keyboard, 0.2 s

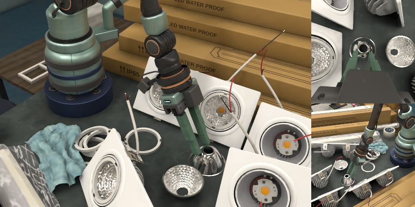R 95 537 537, 37 89 -28, -60 0 -80, 26. Camera 581, 0 62 78, 100 0 0

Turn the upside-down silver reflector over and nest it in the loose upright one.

> s1 x3
